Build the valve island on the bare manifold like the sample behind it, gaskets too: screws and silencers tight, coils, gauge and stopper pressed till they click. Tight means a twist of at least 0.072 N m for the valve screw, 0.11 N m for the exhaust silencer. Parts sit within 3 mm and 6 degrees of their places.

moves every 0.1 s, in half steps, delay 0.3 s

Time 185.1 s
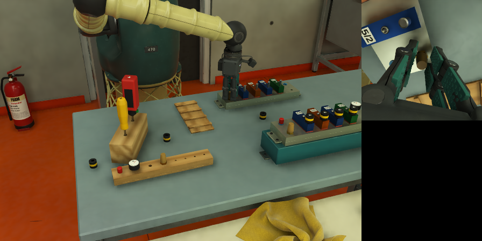C531 R543653552500600500486500401024e431560525

R500500500500396500500
R500502500500396500500
R500500500500396500500
R500500500500394500500
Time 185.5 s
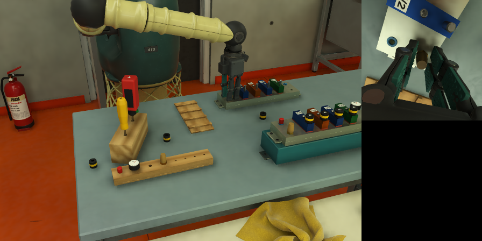C531 R543653552500600500560500420024e430567522

R500500500500394500500
R502502501500396500500
R502500501500396500500e495530491
R499500502500394500500
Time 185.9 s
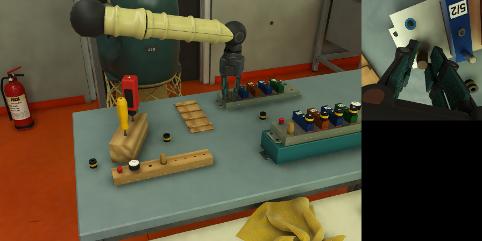C531 R543653552500600500599500486024e429573520

R499500502500396500500
R500500500500396500500
R502500501500394500500
R500502500500400500500
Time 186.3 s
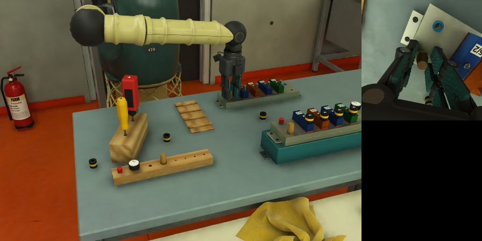C531 R543653552500600500580500559024e428579518

R500500500500410500500e500522496
R499500502500430500500
R500500500500456500500
R500500500500476500476
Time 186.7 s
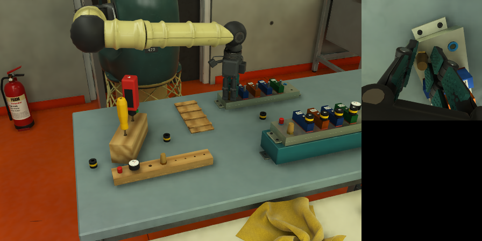C531 R543653552500600500518500598024e428583517

R500500500500490500500
hold
R500500500
hold
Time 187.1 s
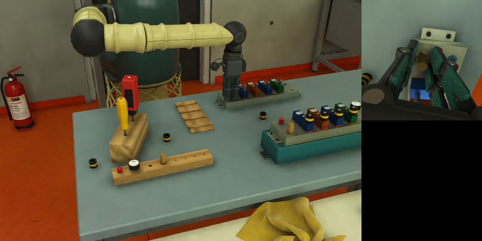C531 R543653552500600500488500599015e428585517

hold
R500500500500532500500
R500500500500566500500
R500500500500590500500e501488503
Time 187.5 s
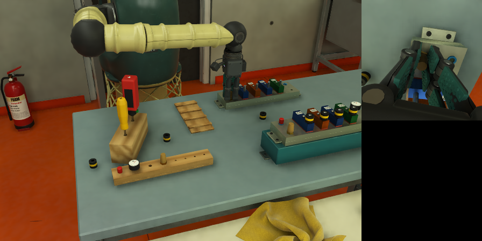C531 R543653552500600500488500599014e428585517

R500500500499600502500
R500500500499604502500
R500500500500606500500
R500500500500604500500
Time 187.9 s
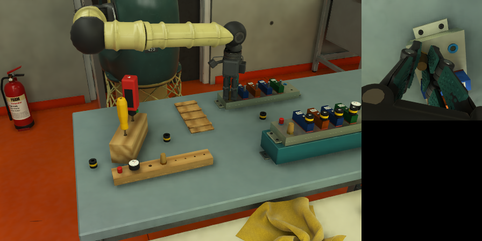C531 R543653552500600500546500589013e428582517

R498500499499604502500
R500500500499606502500e502478505
R500500500500606500500
R498500499500606500500
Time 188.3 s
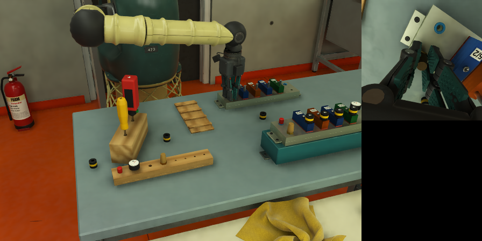C531 R543653552500600500595500531013e429576519

R500500500499606502500
R500500500499604502500
R498500499500606500500
R498498499500606500500
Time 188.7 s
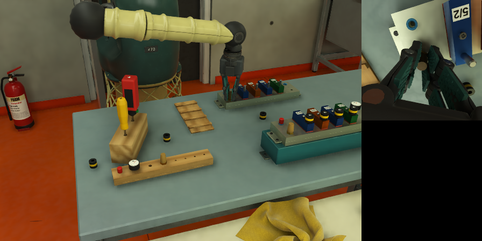C531 R543653552500600500589500454013e429571520

R498498499500604500500
R498498499500604500500
R500498500499604502500
R500498500501604503500e508466516
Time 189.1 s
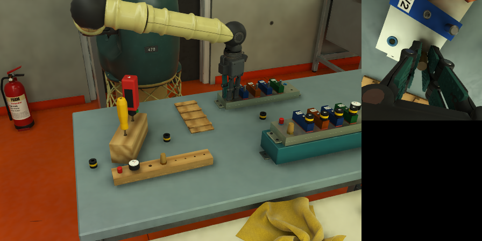C531 R543653552501600500531500405013e430563523

R500498500500606500500
R500498500500608500500
R500498500500610500500
R500498500499610502500
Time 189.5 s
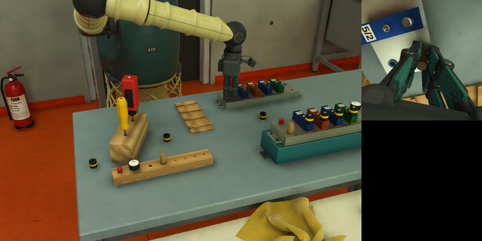C531 R543653552500600500455500411013e432556527

R500498500499610502500
R500498500500610500500
R500498500500610500500
R500498500499612502500
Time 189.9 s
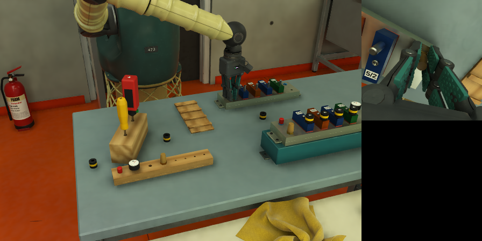C531 R543653552500600500404500473013e435546532

R500498500499610502500
R500498500499596502500
R500498500499574502500
R500496500499548502500
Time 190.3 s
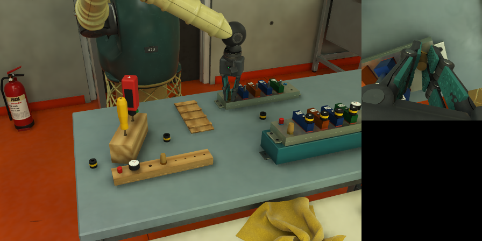C531 R543653552500600500414500552013e439535540

R500496500500526500510
R500496500500510500500
hold
hold
